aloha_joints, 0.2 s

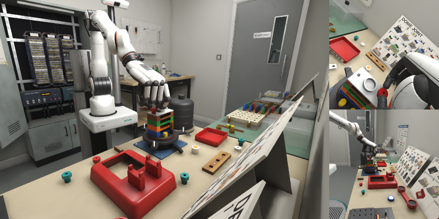R joints 8 -1 116 20 39 -59, 603 10 167, 3 0 -100, 94 34 3, 8, tips 25 45 155, 25 86 157, 9 64 89, -14 60 80, -31 59 73. Torso joints 465. Base. Camera 1122 -361 361, -74 61 -29, 63 77 1
[0.134, -0.024, 2.023, 0.358, 0.686, -1.024, 0.06, 0.025, 0.045, 0.155, 0.025, 0.086, 0.157, 0.009, 0.064, 0.089, -0.014, 0.060, 0.080, -0.031, 0.059, 0.073, 0.465, 0.000, 0.000, 0.000]

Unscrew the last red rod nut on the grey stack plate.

[0.186, 0.042, 1.953, 0.455, 0.868, -1.395, 0.00, 0.028, 0.072, 0.141, 0.031, 0.060, 0.142, 0.009, 0.064, 0.089, -0.014, 0.060, 0.079, -0.030, 0.059, 0.073, 0.465, 0.000, 0.000, 0.000]
